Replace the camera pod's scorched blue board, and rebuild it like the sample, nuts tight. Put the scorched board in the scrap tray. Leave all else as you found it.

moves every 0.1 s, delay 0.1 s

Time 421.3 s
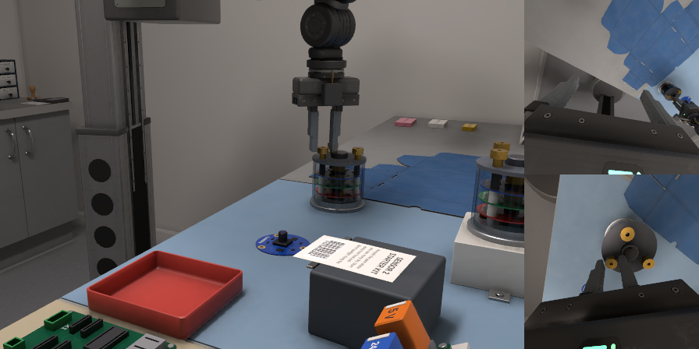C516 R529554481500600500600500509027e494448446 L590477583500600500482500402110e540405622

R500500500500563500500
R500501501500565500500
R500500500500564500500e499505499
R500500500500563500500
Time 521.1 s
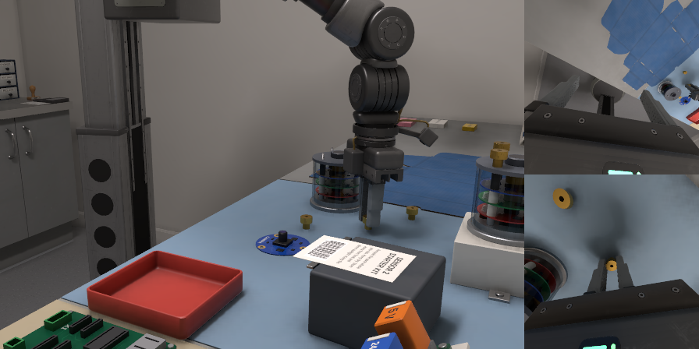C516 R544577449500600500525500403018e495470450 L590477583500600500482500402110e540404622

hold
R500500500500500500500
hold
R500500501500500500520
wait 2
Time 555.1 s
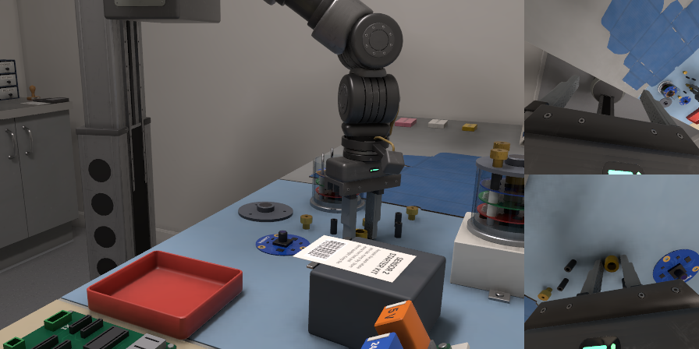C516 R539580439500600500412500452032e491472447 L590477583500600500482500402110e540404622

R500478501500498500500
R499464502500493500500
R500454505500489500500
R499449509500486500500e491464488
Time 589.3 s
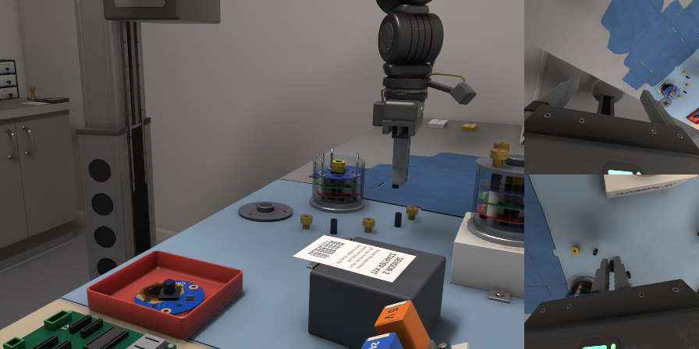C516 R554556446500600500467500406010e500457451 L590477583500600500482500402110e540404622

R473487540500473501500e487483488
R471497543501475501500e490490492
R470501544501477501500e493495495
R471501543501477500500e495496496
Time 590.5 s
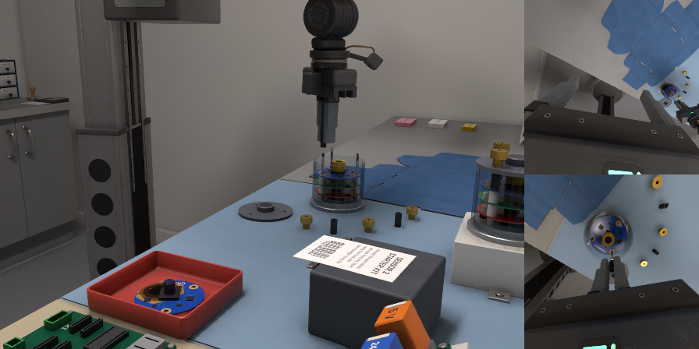C516 R530550481500600499542499409010e493448446 L590477583500600500482500402110e540404622

hold
R500500500
R500503500
R500505500
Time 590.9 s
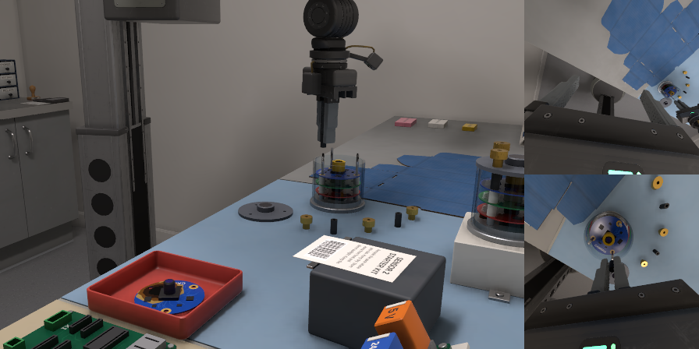C516 R530550481500600500542500409010e493448445 L590477583500600500482500402110e540404622

R500506500
R500506500
R500506500
R500506500
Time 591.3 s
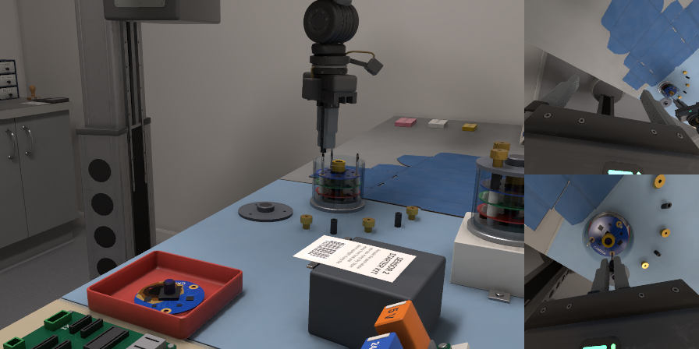C516 R530552481500600500542500409010e493449446 L590477583500600500482500402110e540404622

R500505500
R500505501
R500506501
R500506500
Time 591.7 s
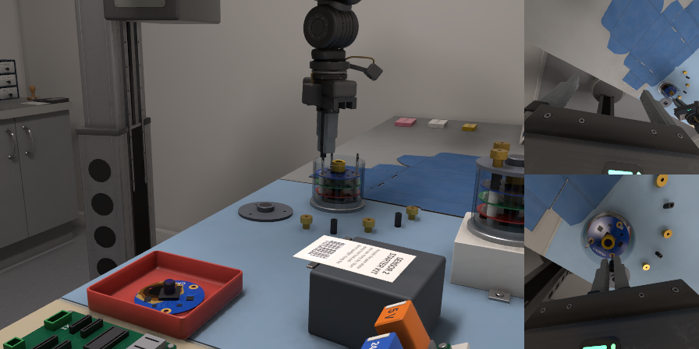C516 R530555481500600500542500409010e494451446 L590477583500600500482500402110e540404622

R500506500
R500506500
R499506500
R499506500
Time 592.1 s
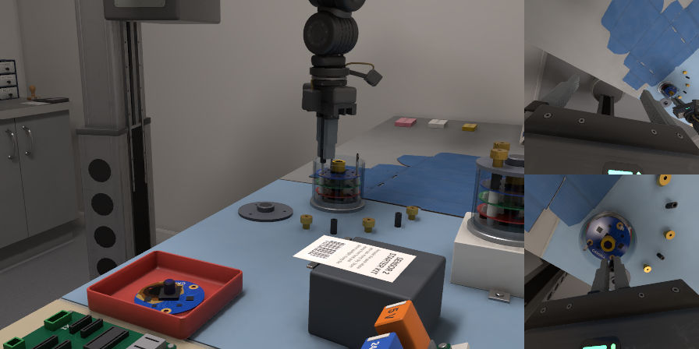C516 R530557481500600500542500409010e494453446 L590477583500600500482500402110e540404622

R500506500
R500505501
R500505500
R500506500
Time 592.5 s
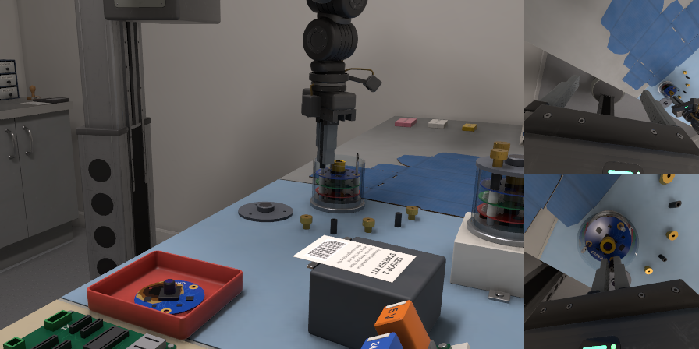C516 R530560481500600500542500409010e495454447 L590477583500600500482500402110e540404622

R500506500
R500505500
R500505500
R500504500
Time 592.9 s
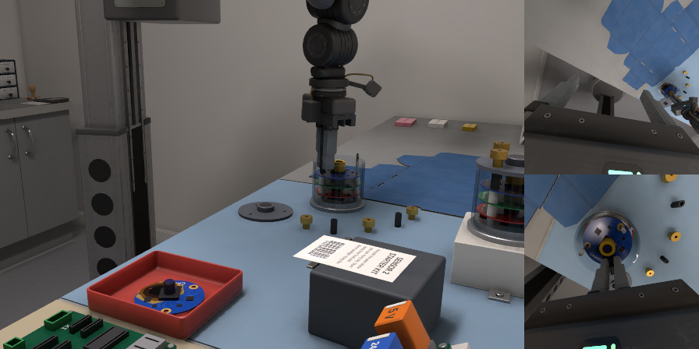C516 R530562481500600500542500409010e495456447 L590477583500600500482500402110e540404622

hold
hold
R500500500500500500508
hold
hold
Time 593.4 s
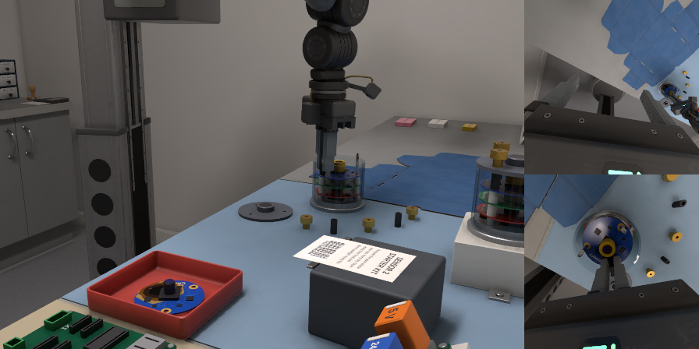C516 R530563481500600500542500409016e495456447 L590477583500600500482500402110e540404622

hold
R500496501
R500490501
R500483500
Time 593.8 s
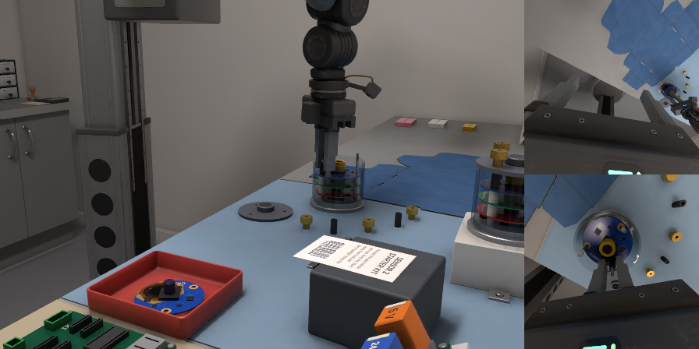C516 R530562481500600500542500409018e495456447 L590477583500600500482500402110e540404622

R499477500
R503477497500504500500
R510483491500509500500
R520491482500515500500e503493501
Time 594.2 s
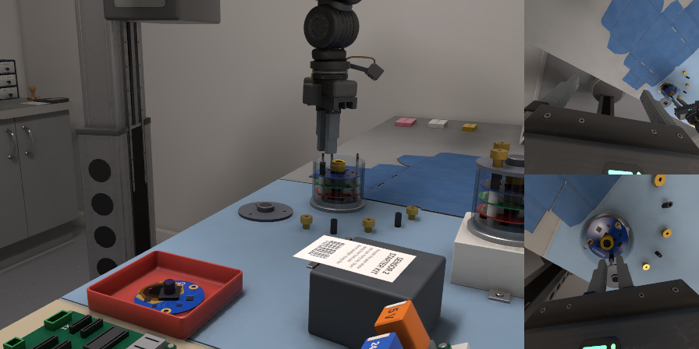C516 R531553480500600500538500408018e493451446 L590477583500600500482500402110e540404622

R529497474500519500500e507496504
R535500468500523500500
R537501466500524500500
R536506467500526500500
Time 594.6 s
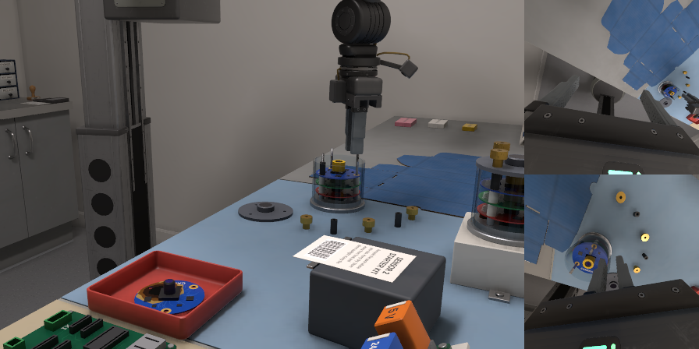C516 R543552469500600500511500401018e495450447 L590477583500600500482500402110e540404622

R534516469499529500500
R527527474499530500500
R518536483499528499500
R510536491499523499500
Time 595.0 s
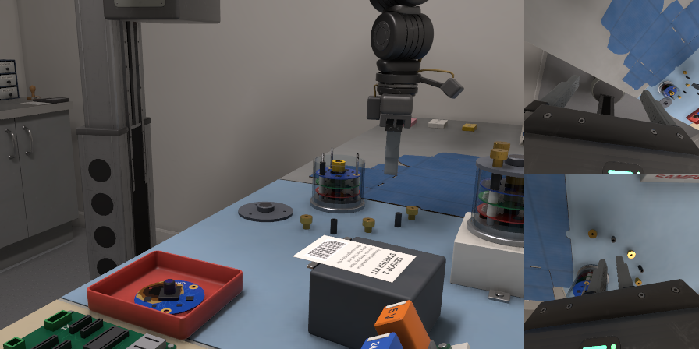C516 R555560457499600500471500404018e502457454 L590477583500600500482500402110e540404622

R503528496499515500500
R501516500500508499500
R499506501500503499500
hold
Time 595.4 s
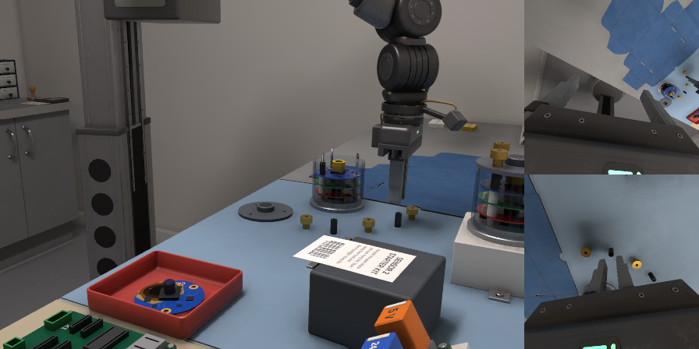C516 R557569456500600500453500412018e505466458 L590477583500600500482500402110e540404622

hold
hold
R500504500
R500509500
R500515500
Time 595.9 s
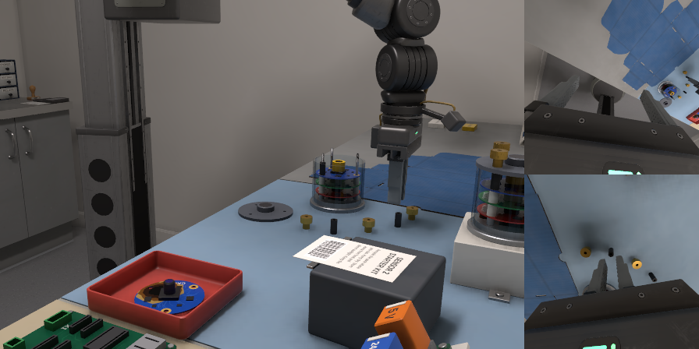C516 R557570456500600500453500412018e505467458 L590477583500600500482500402110e540404622

R500518500
R500516500
R500513500
hold
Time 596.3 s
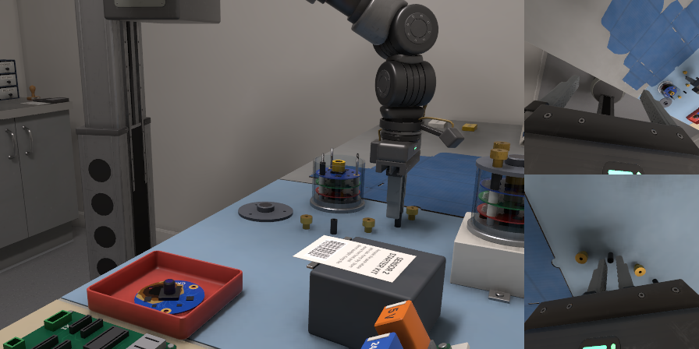C516 R557577456500600500453500412018e506472461 L590477583500600500482500402110e540404622

hold
hold
hold
R500500500500500500490
hold
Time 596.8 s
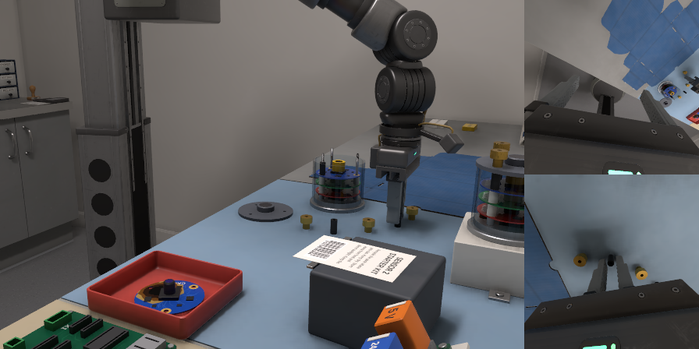C516 R557578456500600500453500412018e506473462 L590477583500600500482500402110e540404622

hold
hold
R499499501
R499493501
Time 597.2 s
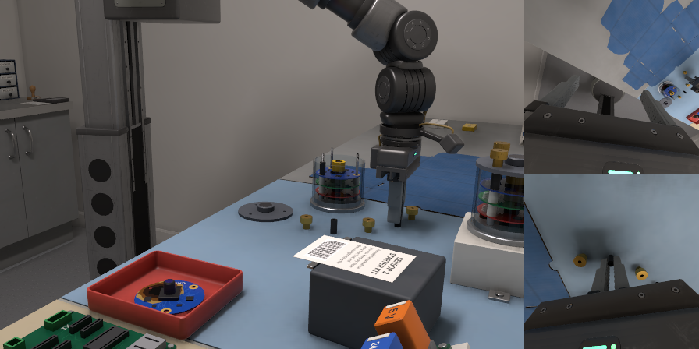C516 R557578456500600500453500412010e506473462 L590477583500600500482500402110e540404622

R500484500
R500470501
R499457504500499500500
R494450509
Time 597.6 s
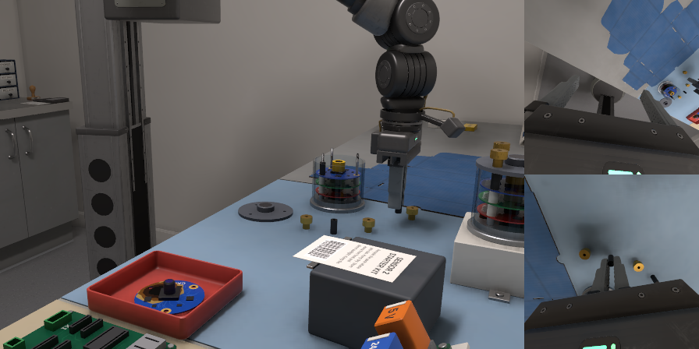C516 R557570456500600500453500412010e505468459 L590477583500600500482500402110e540404622

R491450516500498501500e488464484
R485459527e490470487
R480471536500498501500
R477485542
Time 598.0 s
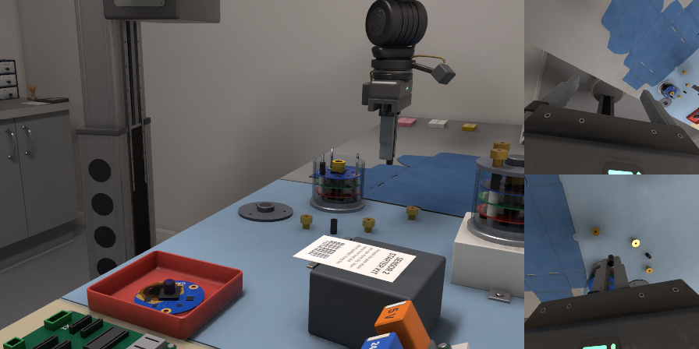C516 R552551464500600500455500411010e501455452 L590477583500600500482500402110e540404622

R477495542500499500500
R482500534
R487501522
R494500511
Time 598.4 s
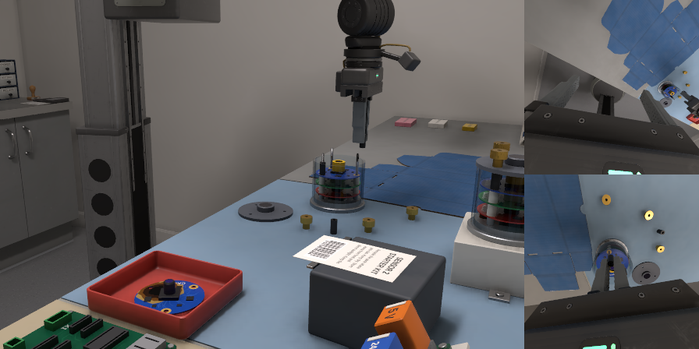C516 R544549479501600499456499410010e499453450 L590477583500600500482500402110e540404622

hold
R500500501501499501500
hold
hold
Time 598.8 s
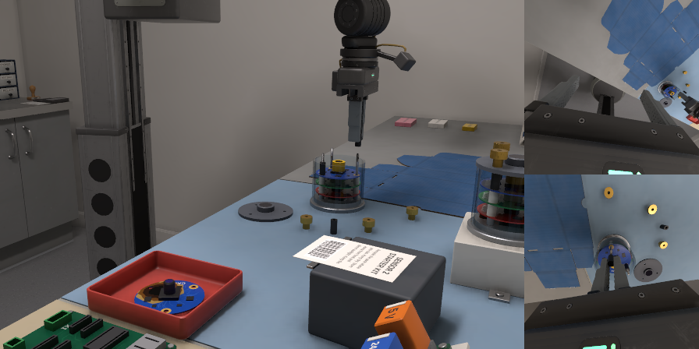C516 R543549481500600500457500410010e499453450 L590477583500600500482500402110e540404622

R500501500
R500502500
R500504500
R500505500
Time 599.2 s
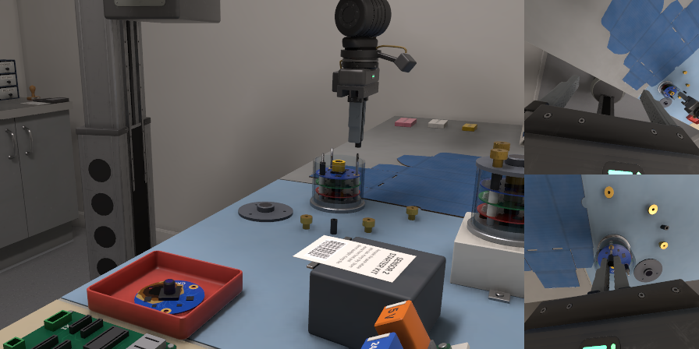C516 R543549481500600500457500410010e499453450 L590477583500600500482500402110e540404622

R500506500
R500505500
R500505500
R500505500
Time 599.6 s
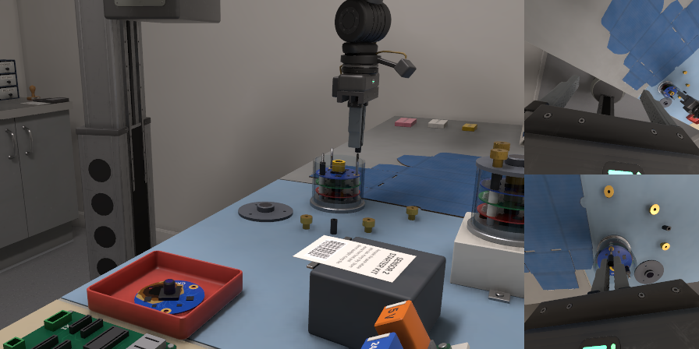C516 R544552481500600500457500410010e499455451 L590477583500600500482500402110e540404622

R500506500
R499506500
R499506500
R500505500
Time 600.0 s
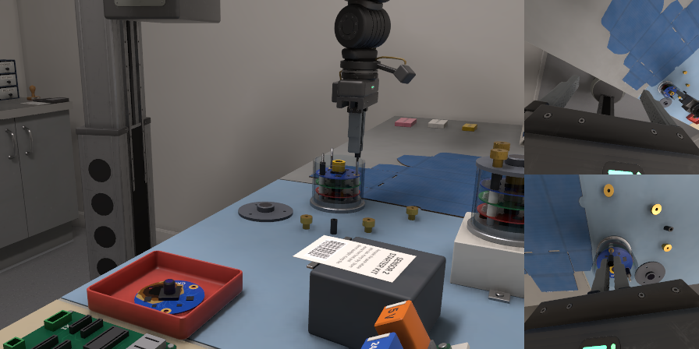C516 R543554481500600500457500410010e499456451 L590477583500600500482500402110e540404622

R500505501
R500505501
R500505500
R500505500
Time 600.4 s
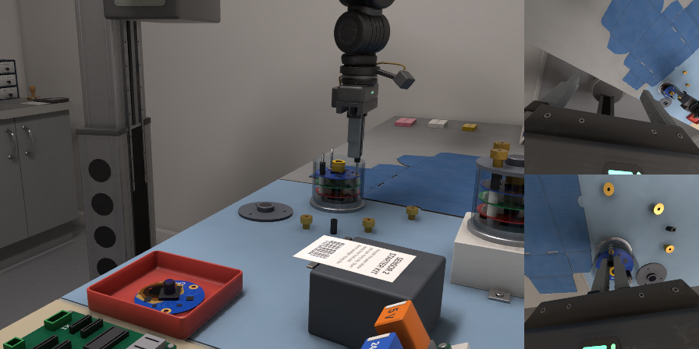C516 R543556481500600500457500410010e500458451 L590477583500600500482500402110e540404622

R500506500
R500506500
R500506500
R500505501
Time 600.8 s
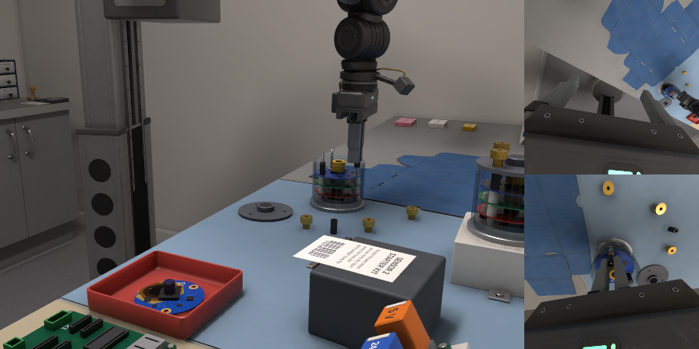C516 R544559481500600500457500410010e500459452 L590477583500600500482500402110e540404622

R500505501
R500505500
R500505500
R499505500
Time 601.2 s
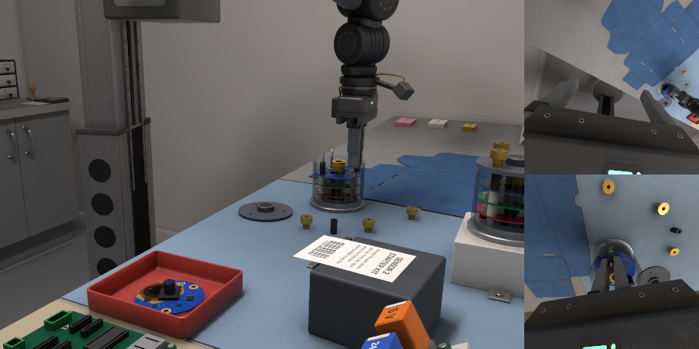C516 R544561481500600500457500410010e500460452 L590477583500600500482500402110e540404622

R499504500
R500503500
hold
hold
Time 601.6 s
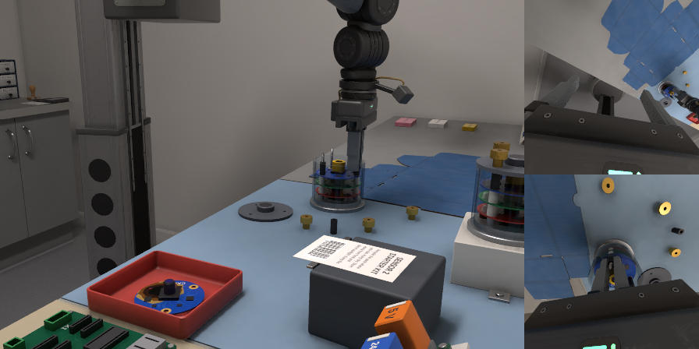C516 R543562481500600500457500410010e500461452 L590477583500600500482500402110e540404622

hold
R500501500500500500508
hold
hold
hold
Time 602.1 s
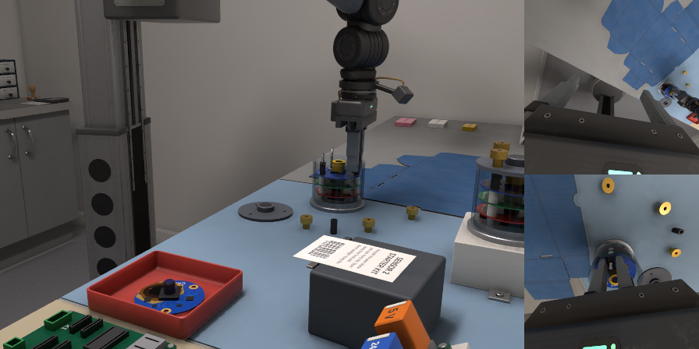C516 R543563481500600500457500410018e500462452 L590477583500600500482500402110e540404622

R500498500
R500493501
R500486501
R500479500
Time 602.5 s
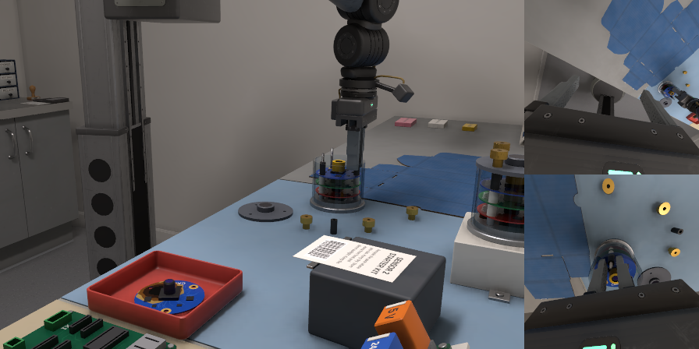C516 R544561481500600500457500410018e500461452 L590477583500600500482500402110e540404622

R499476498500502500500e497482495
R496480490500507500500
R492488481500513500500
R487495467500518500500
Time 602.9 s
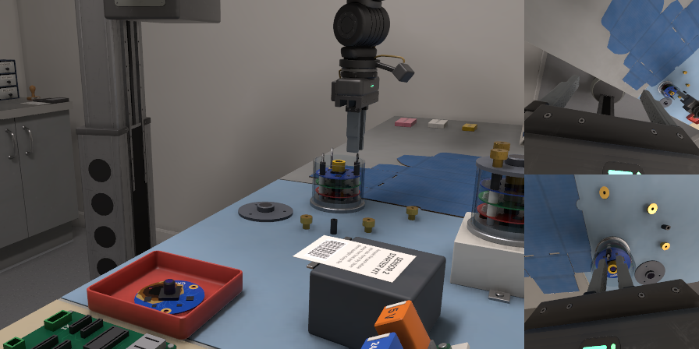C516 R542553479500600500452500412018e499455450 L590477583500600500482500402110e540404622

R485498457500522500500
R483500452500524500500
R482503452500525500500
R483511455500528500500
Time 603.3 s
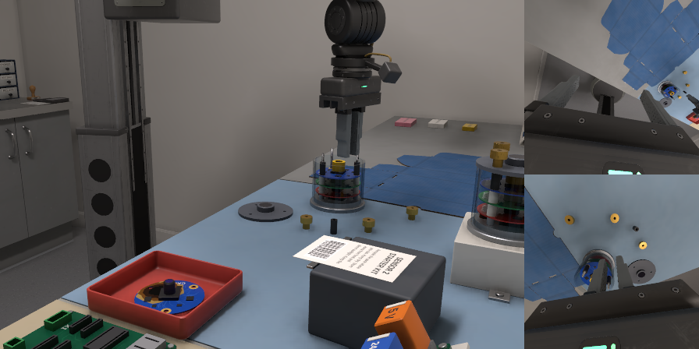C516 R536552461500600500427500432018e488455442 L590477582500600500482500402110e540404622

R485521460500531500500
R489532471500530500500
R493537482499527500500
R497532492499520500500
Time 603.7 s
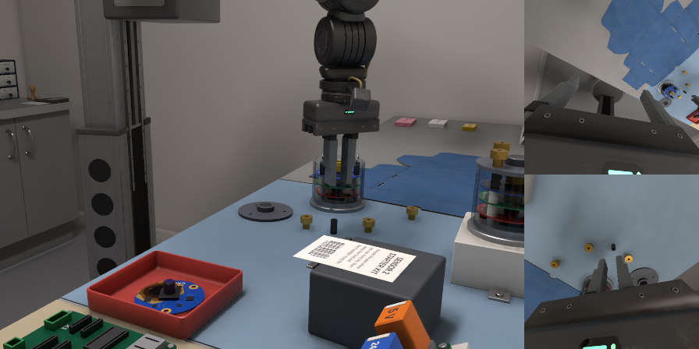C516 R531562447500600500405500467018e479460438 L590477583500600500482500402110e540404622

R500521498500512500500
R500509500
R500502501
hold
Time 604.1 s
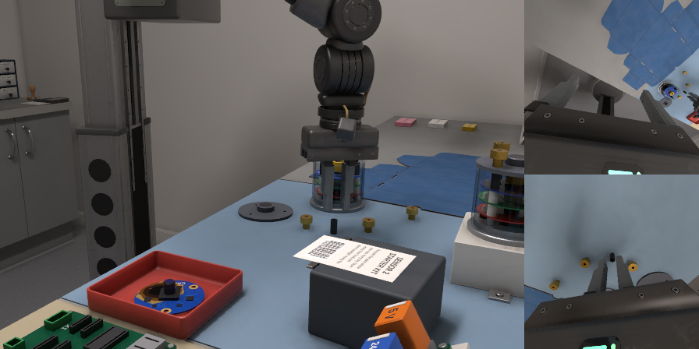C516 R530570445500600500402500482018e480466439 L590477583500600500482500402110e540404622

hold
R500505500
R500510500
R500515500e506505504
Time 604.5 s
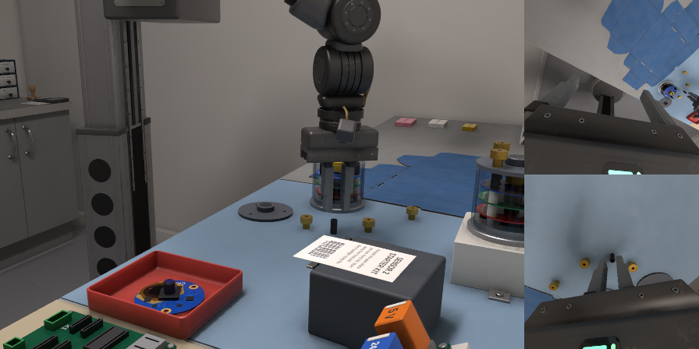C516 R530571446500600500402500482018e480466439 L590477583500600500482500402110e540404622

R500517500
R500515500
R499512500
R500507500
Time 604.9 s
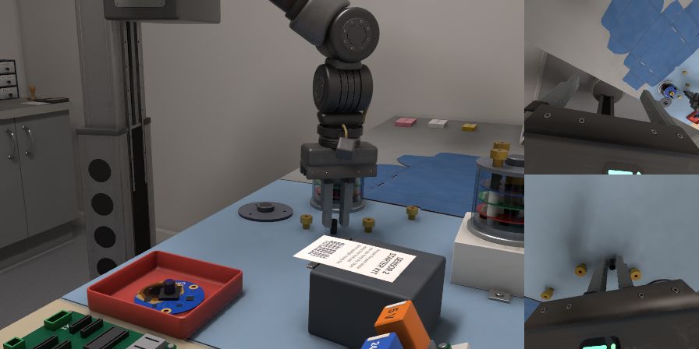C516 R530577446500600500402500482018e482469441 L590477583500600500482500402110e540404622

hold
hold
hold
R500499501499500500490
hold
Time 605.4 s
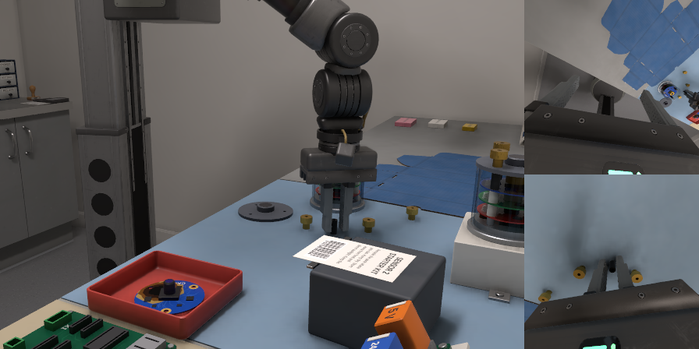C516 R530578445500600500402500482018e483470442 L590477583500600500482500402110e540404622

R500500500
hold
hold
hold
R499497500
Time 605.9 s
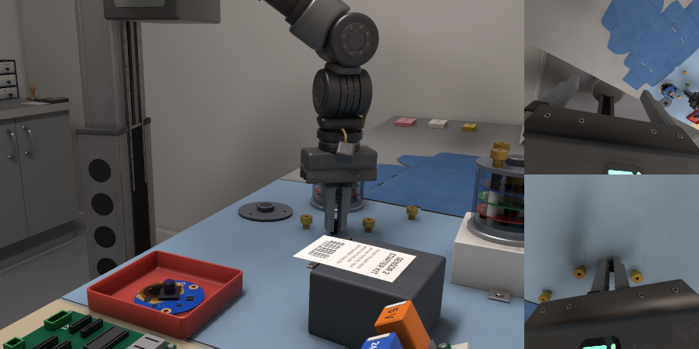C516 R530578445500600499402500482010e483470442 L590477583500600500482500402110e540404622

R499491500
R500479501
R500467503
R501457506500499500500
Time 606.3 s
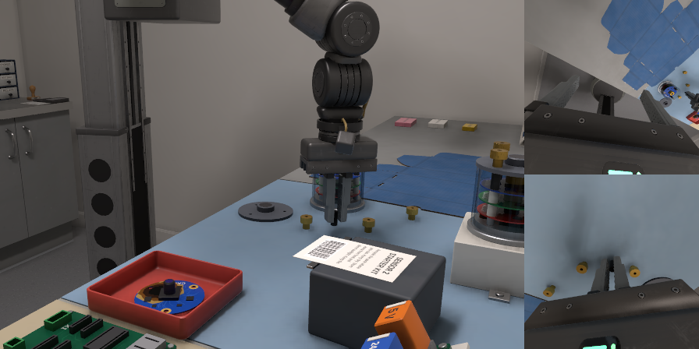C516 R530573446500600499402500482010e482468440 L590477582500600500482500402110e540404622

R501452511500498500500
R502454520500498500500
R502462529500498500500
R504474539501498500500
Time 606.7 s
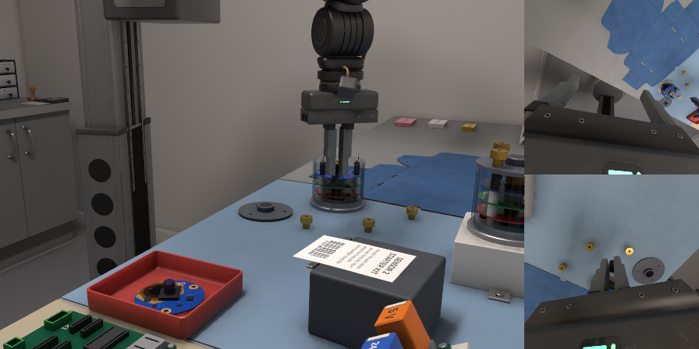C516 R531554452501600499402500480010e478459437 L590477583500600500482500402110e540404622

R505487547501498501500e520493510
R506496551500498501500
R506499553
R505500551500499500500
